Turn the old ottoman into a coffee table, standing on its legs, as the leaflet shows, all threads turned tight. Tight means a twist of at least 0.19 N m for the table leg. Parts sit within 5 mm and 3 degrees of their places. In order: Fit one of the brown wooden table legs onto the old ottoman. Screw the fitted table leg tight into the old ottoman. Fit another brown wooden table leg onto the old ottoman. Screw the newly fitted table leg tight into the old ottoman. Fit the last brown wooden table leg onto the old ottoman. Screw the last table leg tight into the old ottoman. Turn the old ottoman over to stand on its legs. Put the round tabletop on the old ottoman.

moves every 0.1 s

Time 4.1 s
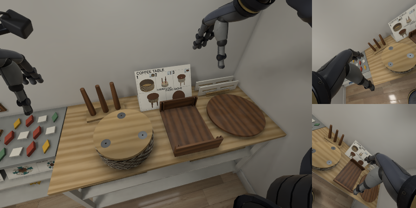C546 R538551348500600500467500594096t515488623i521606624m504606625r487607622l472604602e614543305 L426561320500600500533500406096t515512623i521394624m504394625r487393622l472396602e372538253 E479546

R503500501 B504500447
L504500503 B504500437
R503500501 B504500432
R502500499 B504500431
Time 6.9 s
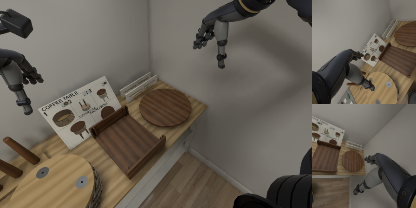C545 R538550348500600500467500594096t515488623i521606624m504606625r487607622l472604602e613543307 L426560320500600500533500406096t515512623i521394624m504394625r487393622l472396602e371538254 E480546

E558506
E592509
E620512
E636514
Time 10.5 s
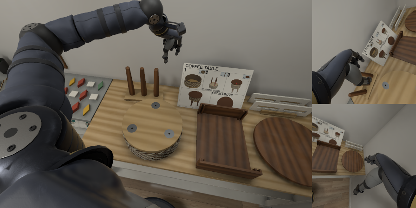C552 R619549261500600500562500578096t515488623i521606624m504606625r487607622l472604602e623541175 L518594389500600500430500429038t515490624i515417625m506456574r490460566l479461559e425555346 E537552

L481537549501503499500
L481537548501504499500
L482536548501504500500
L482536548501503500500
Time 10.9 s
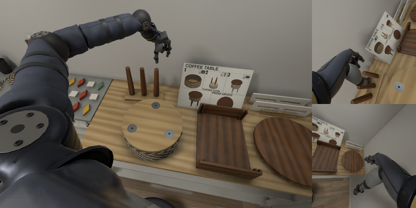C552 R619549261500600500562500578096t515488623i521606624m504606625r487607622l472604602e624541175 L510611410500600500426500433038t515490624i515417625m506456575r490460566l479461559e427560347 E537552

L484538546500502499500
L485539542500502499500
L488538534501502500500
L492536524501502500500
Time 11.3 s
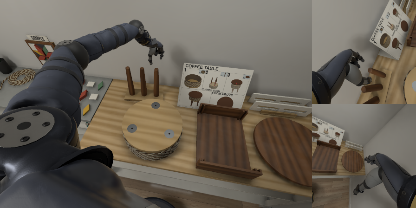C552 R619549261500600500562500578096t515488623i521606624m504606625r487607622l472604602e624541175 L503627428500600500424500435038t515490624i515417625m506456575r490460566l479461559e439568349 E537552

L497531513
L500524505
L501514501
L501505500
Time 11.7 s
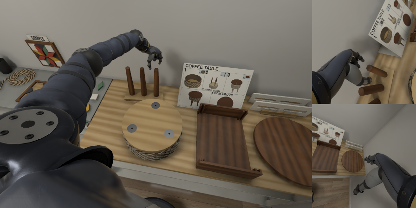C552 R619549261500600500562500578096t515488623i521606624m504606625r487607622l472604602e623541175 L502638432500600500423500436038t515490624i515417625m506456575r490460566l479461559e447574349 E537552

hold
L500500500
Lt500499500i500502500
L502503501t500495500i500505500
L504507503i500505500
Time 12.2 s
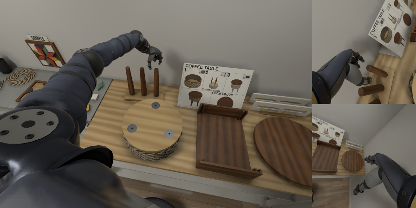C552 R619549261500600500562500578096t515488623i521606624m504606625r487607622l472604602e624541175 L502638432500600500423500436037t515490624i515418625m506456575r490460566l479461559e448574349 E537552

L505512503i500505500
L504515503t500496500i500505500
L502517502i500505500
L501516501t500496500i500505500
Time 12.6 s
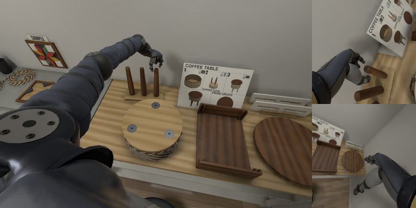C552 R619549261500600500562500578096t515488623i521606624m504606625r487607622l472604602e623541175 L503645434500600500423500436028t515483624i515425625m506456575r490460566l479461559e455577349 E537552

L500514500t500496500i500505500
L500511500t500496500i500505500
L500507500t500496500i500505500
L500504500t500496500i500505500
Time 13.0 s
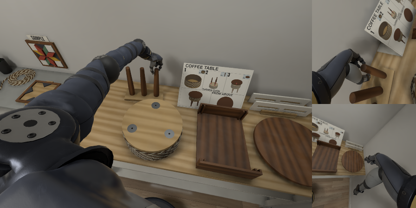C552 R619549261500600500562500578096t515488623i521606624m504606625r487607622l472604602e624541175 L504650434501600500423500436020t515479624i515430625m506456575r490460566l479461559e460579348 E537552

Lt500496500i500505500
Lt500496500i500505500
Lt500495500i500505500
Lt500495500i500505500
Lt500492498i501508497m500500499r500499499
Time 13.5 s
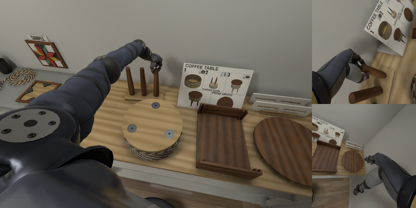C552 R619549261500600500562500578096t515488623i521606624m504606625r487607622l472604602e624541175 L504650434500600500423500436013t515474625i515435626m506456575r490460566l479461559e460579348 E537552

Lt501480494i503521492m500500497r500500497l500500498
Lt503468487i506531485l501500497
Lt504466486i506532485m500500497r500500497
Lt504466486i507533484m500500497r500500497l501499497
Lm500500497r500500497
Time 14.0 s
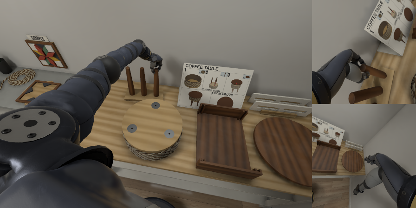C552 R619549261500600500562500578096t515488623i521606624m504606625r487607622l472604602e623541175 L504650434500600500423500436011t515472624i515437625m506456571r490460562l479461556e460580348 E537552

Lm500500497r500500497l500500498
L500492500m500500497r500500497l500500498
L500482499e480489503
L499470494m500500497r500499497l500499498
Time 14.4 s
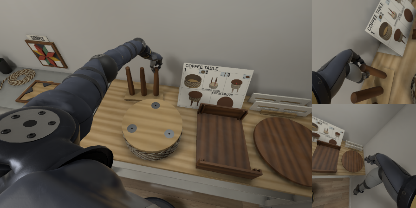C552 R619549261500600500562500578096t515488623i521606624m504606625r487607622l472604602e623541175 L504647434500600500423500436011t515472624i515437625m506456567r490460559l479460553e456578349 E537552

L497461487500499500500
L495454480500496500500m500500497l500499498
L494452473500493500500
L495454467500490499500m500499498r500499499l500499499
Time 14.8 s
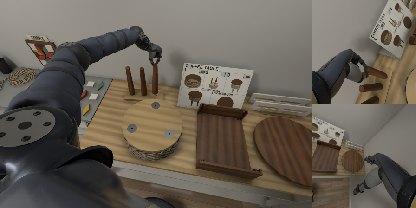C552 R619548261500600500562500578096t515488623i521606624m504606625r487607622l472604602e624541175 L502628426500600501427501432000t516460621i518451620m506456564r490459557l478459551e435567348 E537552

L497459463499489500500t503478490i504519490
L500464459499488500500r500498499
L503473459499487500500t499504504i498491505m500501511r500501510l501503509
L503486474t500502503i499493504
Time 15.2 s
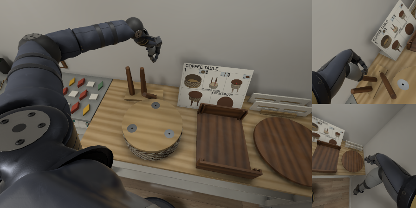C552 R619548261500600500562500578096t515488623i521606624m504606625r487607622l472604602e624541175 L501613409500600501440501420000t515460622i517450622m506456565r490459558l478459552e420559344 E537552

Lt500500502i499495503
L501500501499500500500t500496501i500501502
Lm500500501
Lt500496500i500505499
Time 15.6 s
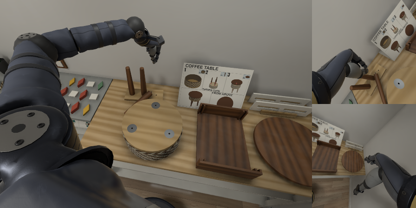C552 R619549261500600500562500578096t515488623i521606624m504606625r487607622l472604602e623541175 L501612407500600500442501418000t515459625i516445626m506456574r490460566l479461560e419559343 E537552

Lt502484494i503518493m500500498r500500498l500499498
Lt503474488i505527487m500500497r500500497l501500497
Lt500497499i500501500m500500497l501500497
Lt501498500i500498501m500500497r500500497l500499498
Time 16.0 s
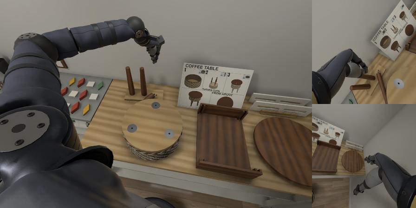C552 R619548261500600500562500578096t515488623i521606624m504606625r487607622l472604602e624541175 L501612407500600500442501419000t514459625i517450625m506456572r490460564l479461557e420559343 E537552

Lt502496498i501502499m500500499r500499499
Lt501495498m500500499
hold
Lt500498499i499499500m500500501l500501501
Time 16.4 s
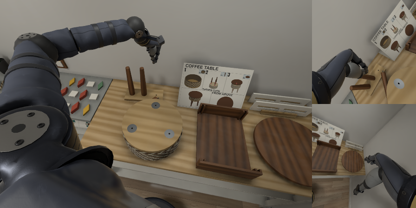C552 R619548261500600500562500578096t515488623i521606624m504606625r487607622l472604602e624541175 L501612407500600500442500419000t514461625i518450625m506456570r491459563l479460556e419559343 E537552

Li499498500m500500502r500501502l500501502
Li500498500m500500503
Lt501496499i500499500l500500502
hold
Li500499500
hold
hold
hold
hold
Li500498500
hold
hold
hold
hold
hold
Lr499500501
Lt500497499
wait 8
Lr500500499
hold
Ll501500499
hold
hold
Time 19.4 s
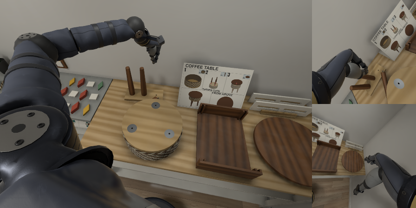C552 R619548261500600500562500578096t515488623i521606624m504606625r487607622l472604602e623541175 L501612407500600500442500419000t514461625i518450625m506456573r490460564l479461558e419559343 E537552

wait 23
R500503500e500503500 L500503500e500503500
R500509500e500509500 L500509500e500509500
R500516500e500516500 L500516500e500516500
R500521500e500521500 L500521500e500521500
